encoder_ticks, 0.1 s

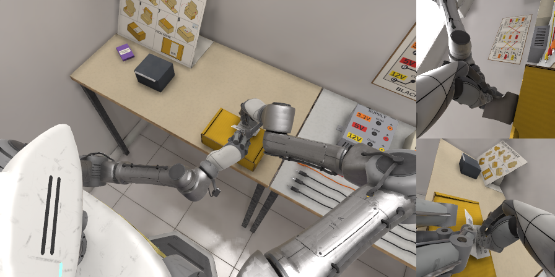R joints 85 45 -111 105 36 -21 62, 634 -24 892, 4 3 -100, 56 82 5, 12, tips 16 36 134, 24 64 136, 6 65 135, -11 65 131. L joints 17 17 -57 120 115 56 -150, 560 -39 937, 94 20 -27, -33 62 -71, 0, tips 18 -47 134, 25 -57 135, 7 -52 134, -11 -47 60. Torso joints 754. Base. Camera 122 -209 1751, 40 28 -88, 55 -84 -2
3012,2559,784,3240,2457,1813,2751,12,16,36,134,24,64,136,6,65,135,-11,65,131,2239,2241,1400,3414,3354,2681,337,0,18,-47,134,25,-57,135,7,-52,134,-11,-47,60,754,0,0,2048

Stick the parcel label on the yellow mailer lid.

2992,2553,792,3229,2445,1812,2750,12,16,36,135,24,64,136,6,65,136,-11,65,131,2235,2241,1397,3408,3344,2679,345,0,13,-56,130,24,-49,131,7,-50,133,-11,-47,60,754,0,0,2048
